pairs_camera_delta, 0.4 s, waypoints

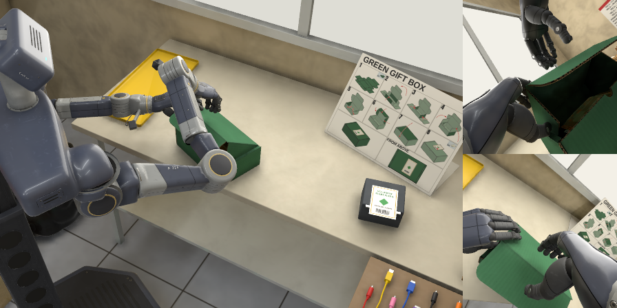R -98 -129 1630, -5 74 67, 68 -47 56, 68, tips 15 5 125, 21 88 125, 4 88 125, -13 89 121, -27 89 109. L -127 -131 1752, 80 41 43, -60 58 56, 50, tips 15 -20 124, 21 -87 125, 4 -83 125, -12 -78 122, -28 -80 109. Base. Camera 1263, 2 -71 -71

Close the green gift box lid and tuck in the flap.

R: position x=-3 y=+4 z=+10 rotation rx=+0.3 ry=+0.1 rz=-0.1 grip=+1 thumb thumb_x=+0 thumb_y=+0 thumb_z=+0 index index_x=+0 index_y=+0 index_z=+0 middle middle_x=+0 middle_y=+0 middle_z=+0 ring ring_x=+0 ring_y=+0 ring_z=+0 little little_x=+0 little_y=+2 little_z=+0 | L: position x=+3 y=+4 z=+6 rotation rx=+0.2 ry=-0.2 rz=-0.1 grip=+8 thumb thumb_x=+0 thumb_y=+11 thumb_z=+0 index index_x=+0 index_y=+6 index_z=+0 middle middle_x=+0 middle_y=+0 middle_z=+0 ring ring_x=+0 ring_y=+0 ring_z=+0 little little_x=+0 little_y=+0 little_z=+0 | base forward=+0 left=-1 turn_left=+0.0
